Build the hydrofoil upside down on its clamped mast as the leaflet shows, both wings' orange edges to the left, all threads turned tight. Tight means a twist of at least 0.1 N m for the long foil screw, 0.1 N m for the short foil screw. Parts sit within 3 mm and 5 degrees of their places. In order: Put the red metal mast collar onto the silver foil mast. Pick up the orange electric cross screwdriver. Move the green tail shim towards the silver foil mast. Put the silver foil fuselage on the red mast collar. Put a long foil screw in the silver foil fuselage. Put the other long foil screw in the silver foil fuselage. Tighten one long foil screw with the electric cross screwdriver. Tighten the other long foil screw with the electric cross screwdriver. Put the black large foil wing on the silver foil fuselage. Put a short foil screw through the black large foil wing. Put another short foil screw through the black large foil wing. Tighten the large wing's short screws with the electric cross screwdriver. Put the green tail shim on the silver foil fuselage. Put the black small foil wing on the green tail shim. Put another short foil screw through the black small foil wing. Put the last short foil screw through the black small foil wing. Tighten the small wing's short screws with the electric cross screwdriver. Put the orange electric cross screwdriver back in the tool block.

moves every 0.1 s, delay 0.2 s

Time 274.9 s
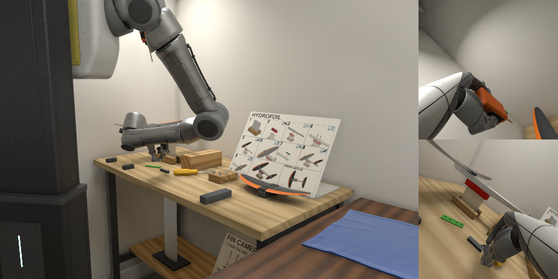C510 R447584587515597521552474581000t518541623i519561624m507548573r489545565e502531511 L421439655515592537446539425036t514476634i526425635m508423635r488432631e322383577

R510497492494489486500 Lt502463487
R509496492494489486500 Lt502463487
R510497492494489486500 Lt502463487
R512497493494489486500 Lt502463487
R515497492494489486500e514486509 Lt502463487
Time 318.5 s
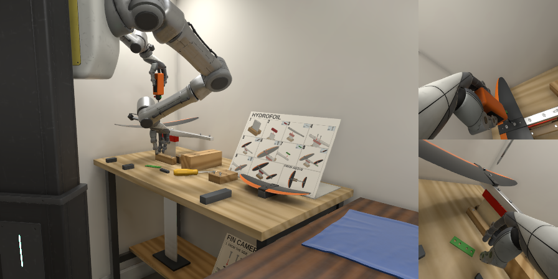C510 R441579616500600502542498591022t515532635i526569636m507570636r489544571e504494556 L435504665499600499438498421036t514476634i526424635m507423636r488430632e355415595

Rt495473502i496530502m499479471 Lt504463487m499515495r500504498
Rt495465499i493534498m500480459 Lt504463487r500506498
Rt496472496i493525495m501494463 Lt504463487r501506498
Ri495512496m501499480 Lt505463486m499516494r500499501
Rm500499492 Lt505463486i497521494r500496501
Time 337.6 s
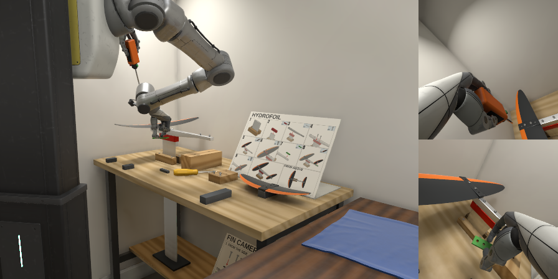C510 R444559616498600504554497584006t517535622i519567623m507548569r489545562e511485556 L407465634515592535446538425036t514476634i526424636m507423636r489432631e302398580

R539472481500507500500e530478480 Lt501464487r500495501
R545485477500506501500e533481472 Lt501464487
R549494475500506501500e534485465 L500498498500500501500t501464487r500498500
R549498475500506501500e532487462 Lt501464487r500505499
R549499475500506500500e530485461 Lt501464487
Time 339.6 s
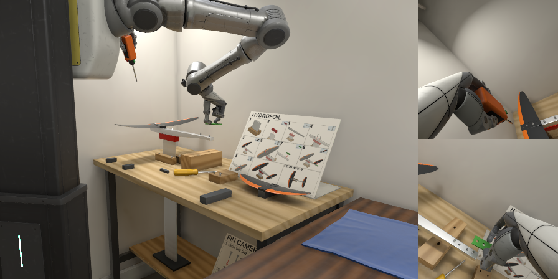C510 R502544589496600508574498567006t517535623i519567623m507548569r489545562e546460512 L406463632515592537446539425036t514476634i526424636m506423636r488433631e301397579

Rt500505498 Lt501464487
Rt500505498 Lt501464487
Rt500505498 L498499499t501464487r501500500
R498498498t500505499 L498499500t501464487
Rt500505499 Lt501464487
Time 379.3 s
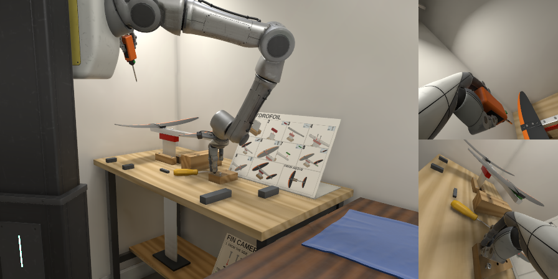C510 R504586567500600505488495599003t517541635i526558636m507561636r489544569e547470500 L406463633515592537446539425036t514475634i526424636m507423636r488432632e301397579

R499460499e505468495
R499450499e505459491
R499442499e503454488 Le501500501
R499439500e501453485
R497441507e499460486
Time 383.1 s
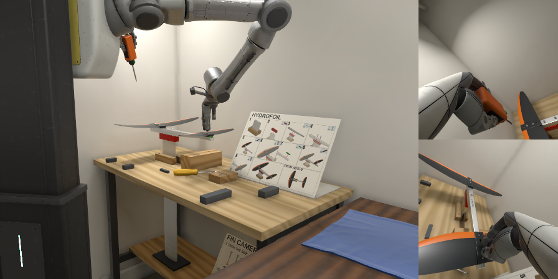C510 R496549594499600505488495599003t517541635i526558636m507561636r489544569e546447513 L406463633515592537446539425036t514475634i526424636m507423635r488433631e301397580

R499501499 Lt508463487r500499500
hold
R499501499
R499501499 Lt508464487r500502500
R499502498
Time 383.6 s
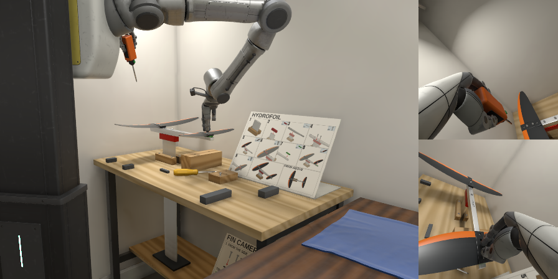C510 R496550594499600505488495599003t517541635i526558636m507561636r489544569e546448513 L406463633515592537446539425036t514475634i526424636m507423635r488432631e301397580

R498502498
Lt508463487r500497500
hold
Lt508463487r500499500
Lt508464487r500504499
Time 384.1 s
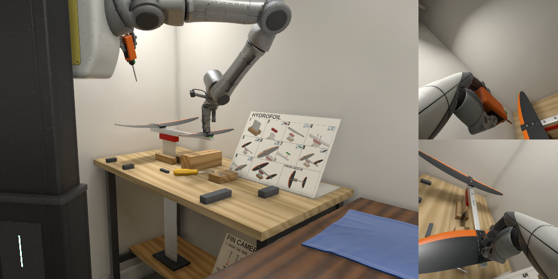C510 R496552594499600505489495599003t517541635i526558636m507561636r489544569e546449514 L406463633515592537446539425036t514475634i526424636m507423636r488431631e301397580

hold
hold
Rt500501500m500499500 Lt508463487r500498501
Rt500499500i500499500m500499500
Ri500501500m500501500
hold
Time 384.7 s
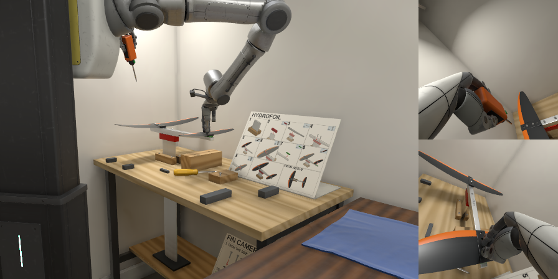C510 R496551594499600505488495599004t517540635i526558636m507561636r489544569e546449514 L406463633515592537446539425036t514475634i526424636m507423636r488434631e301397580

Rt500499500i500502500m500502500
Ri500502500m500502500
Rt499495500i500505500m500505500
Rt499493500i500509500m500507500r500500501
Ri500509500m500506500r500500502
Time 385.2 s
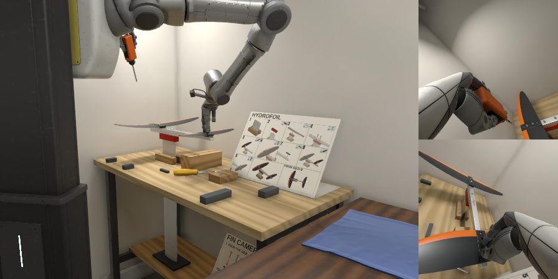C510 R496551594499600505488495599008t516538635i526561636m507564636r489544569e546449514 L406463633515592537446539425036t514475634i526424636m507423636r488433631e301397580

Rt500497499i500505499m500503499
Rr500500502
hold
R500492498
R501481496
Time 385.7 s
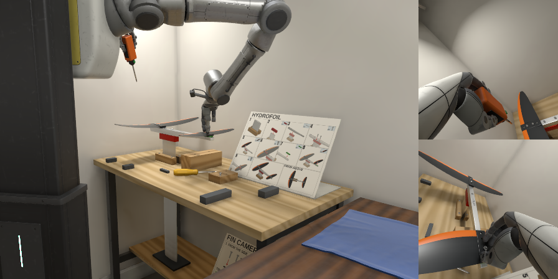C510 R496551594499600505488495599022t515532634i526569635m507570635r489544571e546449514 L406463633515592537446539425036t514475634i526424636m507423636r488433631e301397580

R506473486500501500500
R513471470500503500500
R521477455500505500500
R526487446500506500500
R525505449500506500500
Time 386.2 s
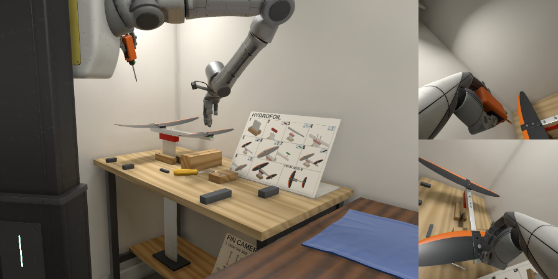C510 R500541587499600506491494599022t515532634i526569635m507570635r489544571e548439500 L406463633515592537446539425036t514475634i526424636m507423636r488433631e301397580

R520527458500507500500
R515546469499507500500e502519503
R511556477499506500500
R508557482499505500500
R507554482499505500500
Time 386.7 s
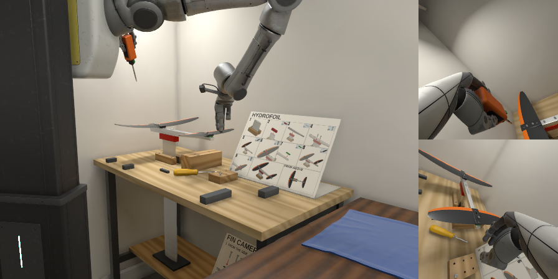C510 R511549566500600506502494600022t515532634i526569635m507570635r489544571e549439489 L406463632515592537446539425036t514475634i526424636m507423636r488433631e301397580

R506544484500505500500
R504531488
R501518493500502499500
R500508497
hold
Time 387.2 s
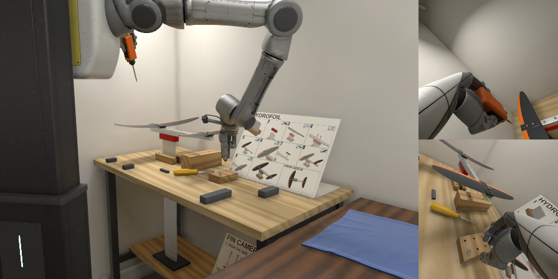C510 R515574559500600506510494599022t515532634i526569635m507570635r489544571e549456493 L406463633515592537446539425036t514475634i526424636m507423636r488433631e301397579

R499499499500500500500
R499498499
hold
hold
R494505501
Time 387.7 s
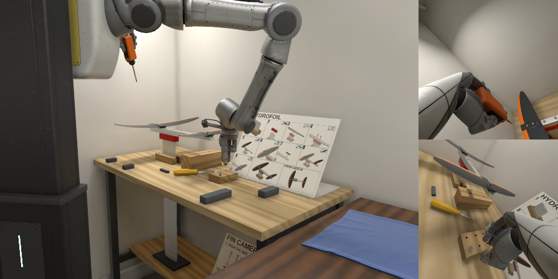C510 R515576558501600505511495599022t515532634i526569635m507570635r489544571e549458493 L406463633515592537446539425036t514475634i526424636m507423636r488433631e301397579

R489513503e498514513
R486520503
R488522504
R491521501
R495516500
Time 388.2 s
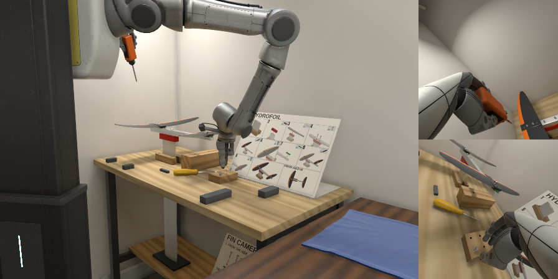C510 R511583560500600505511495599022t515532634i526569635m507570635r489544571e548466498 L406463633515592537446539425036t514475634i526424636m507423636r488433631e301397579

R498508499
R499502499
hold
hold
hold
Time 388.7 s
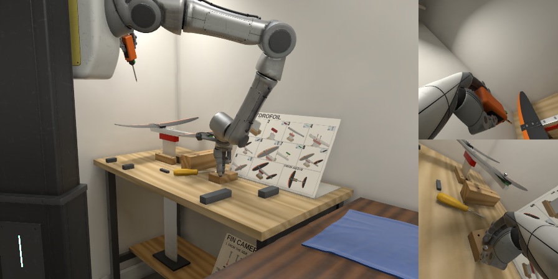C510 R510589560500600505511495599022t515532634i526569635m507570635r489544571e547470499 L406463633515592537446539425036t514475634i526424636m507423636r488433631e301397579

hold
Rt500501500
Rt501504500i500496500m500496500
hold
Rt501504500i500496500m500496500
Rt500503500i500496500m500496500
Rt500503500i500496500m500496500
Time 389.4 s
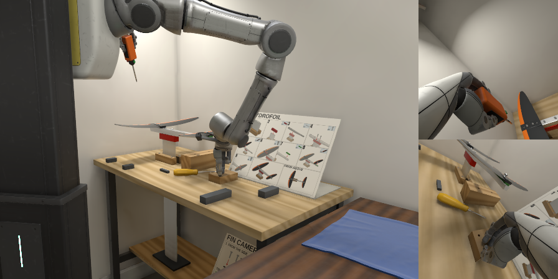C510 R510588560501600505511495599015t516535634i526566635m507567635r489544571e547470499 L406463633515592537446539425036t514475634i526424636m507423636r488433631e301397579

Rt500503500i500496500m500496500
Rt500503500i500496500m500496500
Rt501503500i500496500m500496500
Rt501504500i500496500m500495500
Rt500499500i500495500m500501500
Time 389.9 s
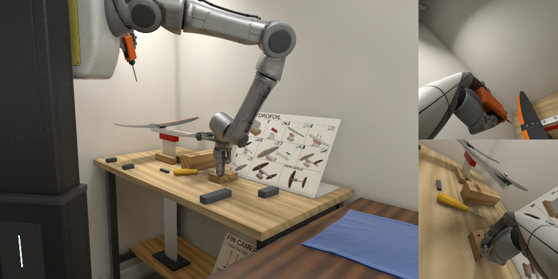C510 R510588560501600505511495599004t517539634i526560635m507560635r489544571e547470499 L406463633515592537446539425036t514475634i526424636m507423636r488433631e301397579

Rt500502499i500500499m499500499r500500499
Ri499501499m499499499r500500498
Rt501504499i500501500m500497499
Rm500497500r500500498
Ri500498500m500498500
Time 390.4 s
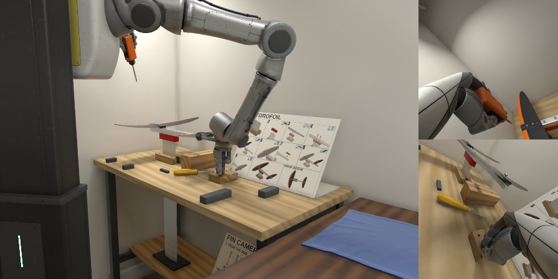C510 R510588560501600505511495599004t517540634i526559635m506560635r489544570e547470499 L406463633515592537446539425036t514475634i526424636m507423636r488433631e301397579

hold
R499497499i499498499
R499491499
R499483500
R498474502e503480500
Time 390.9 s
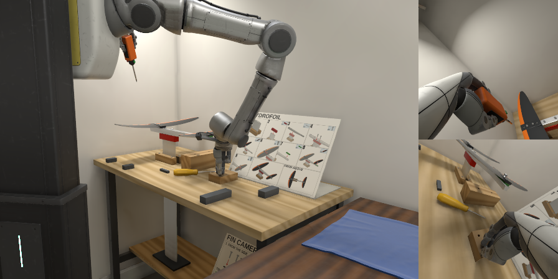C510 R510587560501600505511495599003t517540634i526558635m507560636r489544569e547469499 L406463633515592537446539425036t514475634i526424636m507423636r488433631e301397579

R496465505e503474501
R495454510e504465498
R494444514e503462495
R493437515e501458492
R492435516e499460491
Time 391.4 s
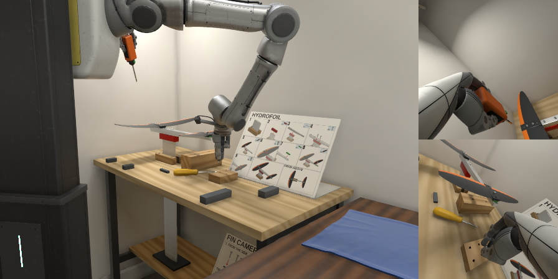C510 R508568564501600505511495599003t517540634i526558635m507560636r489544569e549454497 L406463633515592537446539425036t514475634i526424636m507423636r488433631e301397579

R490437521e498464494
R488444527e497473502
R482464540
R477487553
R476504556
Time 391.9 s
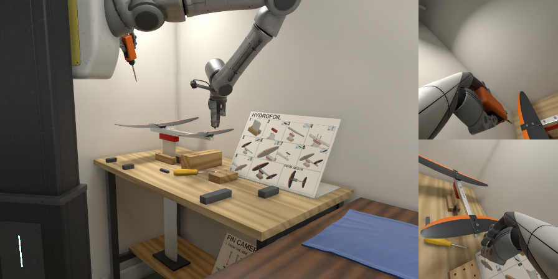C510 R503540577500600505511495599003t517540634i526558635m507560636r489544569e548439497 L406463632515592537446539425036t514475634i526424636m507423636r488433631e301397579

R480511549
R486516532e491517539
R491516516
R496511505
hold
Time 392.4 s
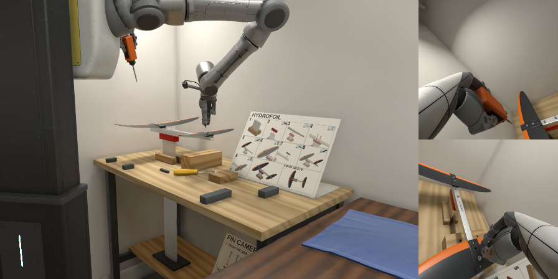C510 R494546598500600505511495599003t517540634i526558635m507560636r489544569e544447518 L406464633515592537446539425036t514475634i526424636m507423636r488433631e301397579

hold
hold
hold
hold
R494501499
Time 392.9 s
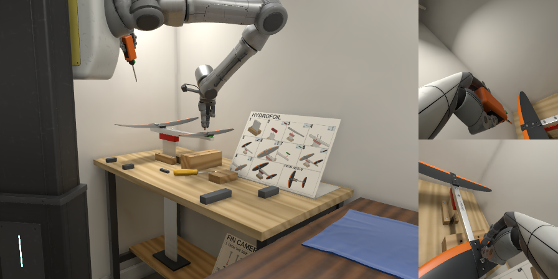C510 R494547599500600505511495599003t517540634i526558635m507560636r489544569e544448519 L406463633515592537446539425036t514475634i526424636m507423636r488433631e301397579

R491503499 Lt508464487i498520494m498516495r501499500
R492504499
R496504500
Lt508464487r500501499
R499500499
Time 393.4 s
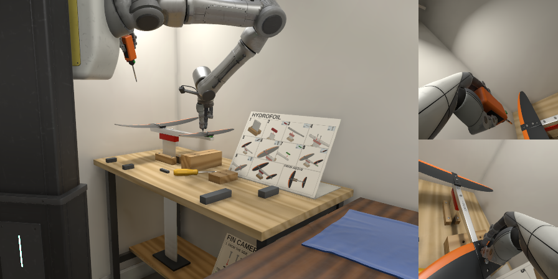C510 R492549599501600505511495599003t517540634i526558635m507560636r489544569e543450521 L406463633515592537446539425036t514475634i526424636m506423636r489433631e301397579

hold
Lt508464487r500502499
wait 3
R500499499
R500500499
hold
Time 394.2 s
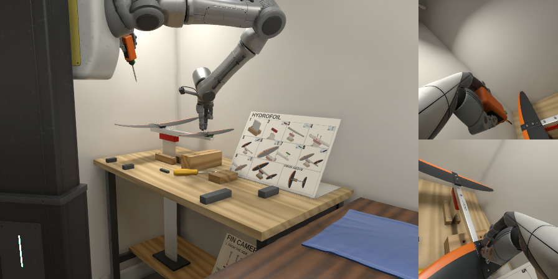C510 R492549599501600505511495599003t517540634i526558635m507560636r489544569e543451521 L406463633515592537446539425036t514475634i526424636m506423636r488434630e301397579

R498500499
R498501499
hold
R499501498
R499501498
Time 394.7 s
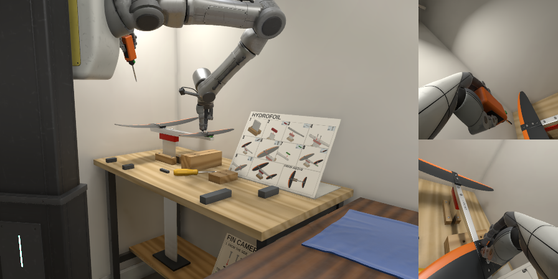C510 R492550599501600505511495599003t517540634i526558635m507560636r489544569e543451521 L406463633515592537446539425036t514475634i526424636m506423636r488434630e301397579

R499502499
R499502499
R499503499
hold
hold
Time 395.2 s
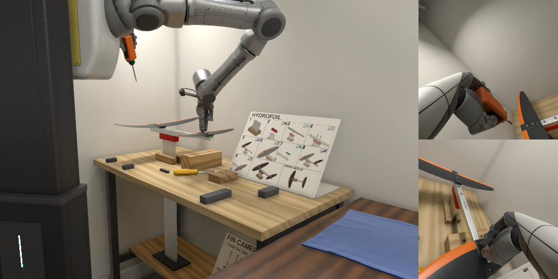C510 R492551599501600505511495599002t517540634i525558635m507559636r489544569e543452521 L406463633515592537446539425036t514475634i526424636m506423636r488434630e301397579

hold
hold
hold
Rt500498501i500501501r500500503 Li497521494r500501501
Rt500502501i500498501m500497500
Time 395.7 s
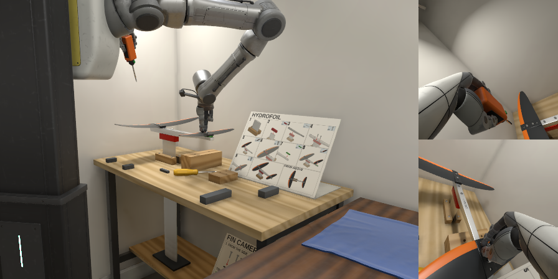C510 R492551599501600505511495599000t517542634i525557635m507558635r489544569e543452521 L406463633515592537446539425036t514475634i526424636m506423636r488434630e301397579

Lm500516494r500499501
Rt500499500i500501500m500501500 Lr500496501
Rt500499500i500501500m500501500
hold
Rt500499500i500501500m500501500 Lr501500500
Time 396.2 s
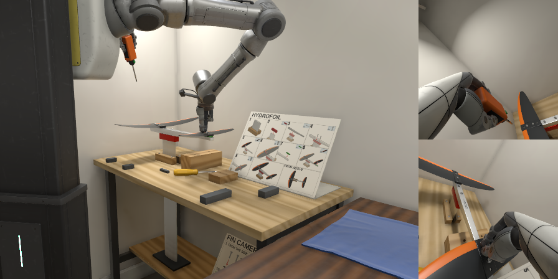C510 R492551599501600505511495599000t517542635i525557636m507557635r489544571e543452521 L406463633515592537446539425036t514475634i525424636m506423636r488432631e301397579

Ri500501500
hold
Ri500501500m500501500
Rt500499500
Ri500501500m500501500
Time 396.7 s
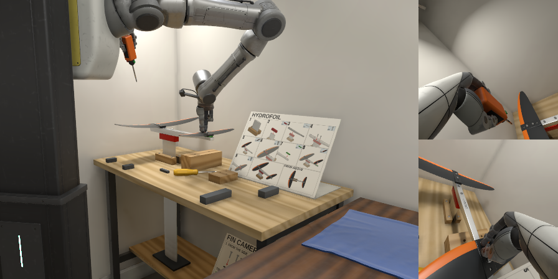C510 R492551599501600505511495599002t517541635i525559636m507559635r489544571e543452521 L406463633515592537446539425036t514475634i525424636m506423636r489432631e301397579

Rm500501500
Ri500501500
hold
Ri500501500
hold
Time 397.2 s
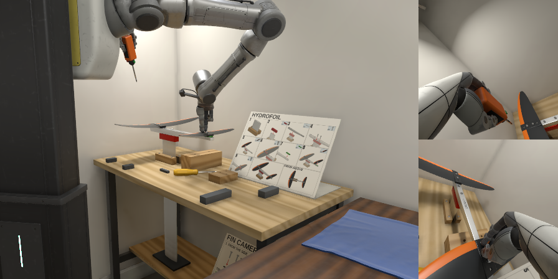C510 R492551599501600505511495599004t517540635i525560636m507560635r489544571e543452521 L406463633515592537446539425036t514475634i525424636m506423636r489432631e301397579

Ri500501500
hold
hold
hold
hold
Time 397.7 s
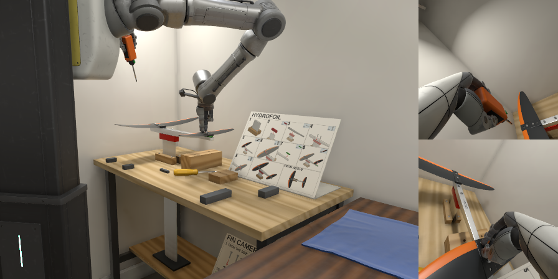C510 R492551599501600505511495599004t517540635i525561636m507560635r489544571e543452521 L406463633515592537446539425036t514475634i525424636m506423636r489432631e301397579

R499498499
R499497499
R499496499
R498496499
R498496499
R499496499
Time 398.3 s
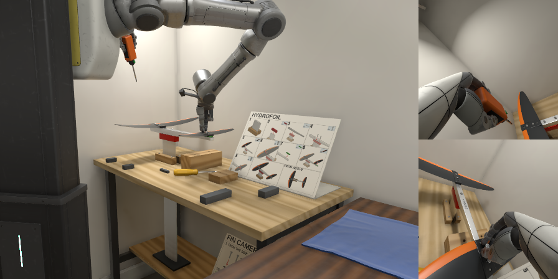C510 R492551599501600505511495599004t517540635i525561636m507560635r489544571e543452521 L406463633515592537446539425036t514475634i525424636m506423636r489432631e301397579

R499496498
R499496498
R499496499
R499496499
hold
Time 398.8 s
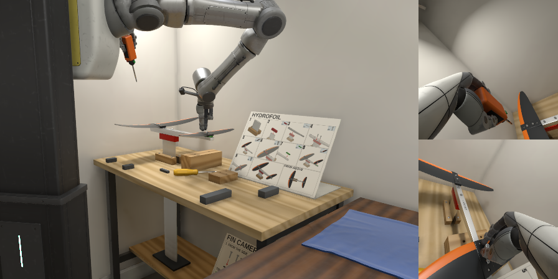C510 R492549599501600505511495599004t517540635i525561636m507560635r489544571e544451521 L406463633515592537446539425036t514475634i525424636m506423636r489432631e301397579

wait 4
Lt506464487
hold
hold
R499499499500503500500
R499499499500506500500
R498499499500508500500 Lt506464487r499500500
R498499498500509500500 Lt506464487
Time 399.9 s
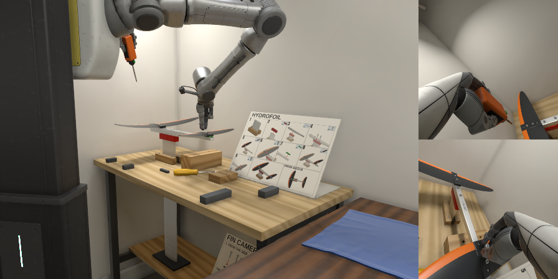C510 R492549599500600505512495599004t517540635i525561636m507560635r489544571e544451521 L406463633515592537446539425036t514475634i525424636m506423636r489432631e301397579

R498499498500510500500 Lt506464487
R498499499500511499500 Lt506464487
R498499499500512499500e495505512 Lt506464487
R498499499500512499500 Lt506464488i498520494
R498498499500512500500 Lt505464488
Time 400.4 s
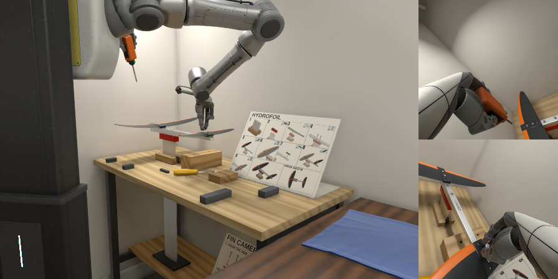C510 R492549599501600505528495596004t517540635i525561636m507560635r489544571e543453523 L406463633515592537446539425036t514475634i525424636m506423636r488432631e301397579

R498499498500511500500 Lt505464488
R498499498500511499500e495503512 Lt505464487
R498499499500511499500 Lt505464487
R498499500500512500500 Lt505464487
R499499499500512500500 Lt505464487
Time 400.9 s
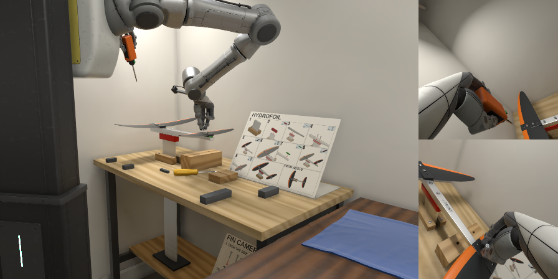C510 R491549598502600505549495587004t517540635i525561636m507560635r489544571e540456529 L406463633515592537446539425036t514475634i525424636m506423636r488432631e301397579

R498499498500511499500 Lt505464487
R498499498500510499500 Lt505464487
R498499499500509499500 Lt505464487
R498499499500508500500 Lt505464487
R499499499500507500500 Lt505464487
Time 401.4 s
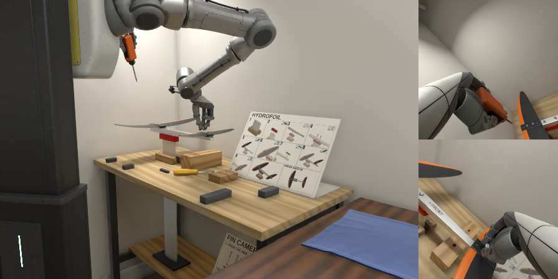C510 R491549598503600504565495576004t517540635i525561636m507560635r489544571e538458533 L406463633515592537446539425036t514475634i525424636m506423636r488432631e301397579

R499499499500505500500 Lt505464487
R499499499500503499500 Lt505464487
Lt505464487
Lt505464487
Lt505464487
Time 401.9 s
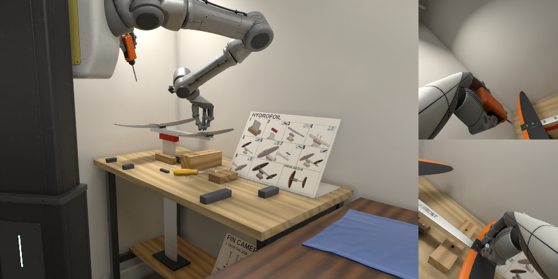C510 R491549598504600504572495569004t517540635i525561636m507560635r489544571e537460535 L406463633515592537446539425036t514475634i525424636m506423636r488432631e301397579

Lt504464487
Lt504464487
Lt504464487
Lt504464487
Lt504464487
Lt504464487i499520494
Lt504464487
Lt504464487
Lt504464487r501499500
R498500499 Lt504464487i497519494
R498501499 Lt504464487r501500500
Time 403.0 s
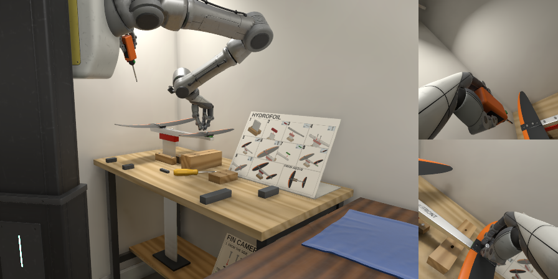C510 R491549599504600504572494569004t517540635i525561636m507560635r489544571e537460535 L406463633515592537446539425036t514476634i527424636m506423636r488432631e301397579

R498501499 Lt504464487r500502499
R498501499 Lt504464487
R498501499 Lt504464487r500501500
R499501499e498499504 Lt504464487
Lt504464487
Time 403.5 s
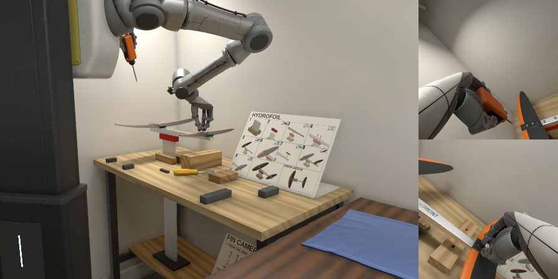C510 R490550599504600504572495569004t517540635i525561636m507560635r489544571e536461535 L406463633515592537446539425036t514476634i526424636m506423636r488433631e301397579

Lt504464487r500499500
R499499499 Lt504464487
Lt504464487
Lt504464487r500501499
Lt504464487r500502499
Lt504464487
Lt504464487r501502500
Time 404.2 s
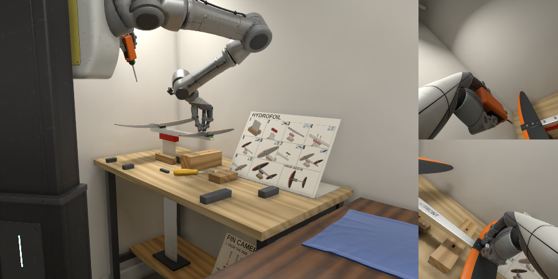C510 R491550599504600504572494569004t517540635i525561636m507560635r489544571e536460536 L406463633515592537446539425036t514476634i526424636m506423636r488432631e301397579

Lt504464487
Lt504464487r500501500
Lt504464487r500499500
R499500499 Lt504464487r500498500
Lt504464487r500499500
R499500499 Lt504464487r500502500
Lt504464487r500503499
R499500499 Lt504464487r500501500
R499500499 Lt504464487r500498501
R499500499 Lt504464487
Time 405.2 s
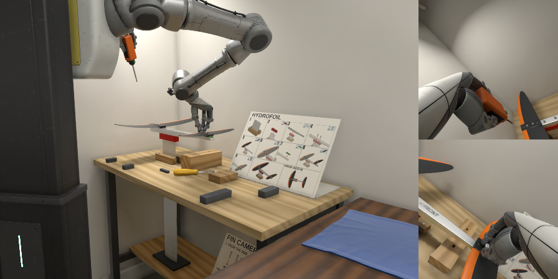C510 R491551599504600504572494569004t517540635i525561636m507560635r489544571e536461536 L406463633515592537446539425036t514476634i526424636m506423636r488433631e301397579

R499500499 Lt504464487
Lt504464487
R499500499 Lt504464487
Lt504464487r500498500
R499500499 Lt504464487
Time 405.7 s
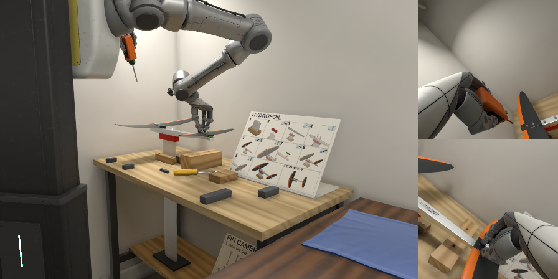C510 R491552599504600504572494569004t517540635i525561636m507560635r489544571e536461536 L406463633515592537446539425036t514476634i526424636m506423636r488432632e301397579

Lt504464487r500499500
Lt504464487r500502499
Lt504464487
Lt504464487
Lt504464487
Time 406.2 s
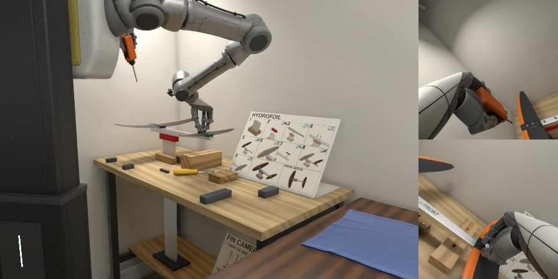C510 R490552599504600504572494569004t517540635i525561636m507560635r489544571e536461536 L406463633515592537446539425036t514476634i526424636m506423636r488433631e301397579

Lt504464487m500516494
Lt504464487
Lt504464487
Lt504464487
Lt504464487
Lt504464487
R500499499 Lt504464487
Lt504464487
R500499499 Lt504463487r500501500
R500499499 Lt504463487
R501499499 Lt504463487
Lt504464487r500499501
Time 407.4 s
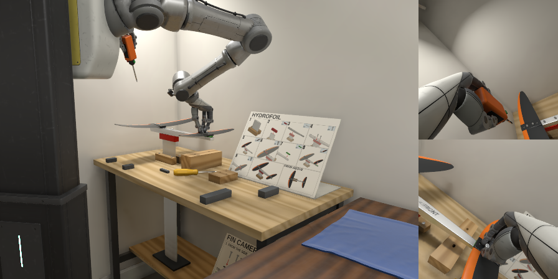C510 R491552599504600504572494569004t517540635i525561636m507560635r489544571e536461536 L406463633515592537446539425036t514476634i526424636m507423636r488433631e301397579

R501499499 Lt504463487
Lt504463487r500498501
Lt504464487r500497501
R500499499 Lt504464487
Lt504464487r500499500
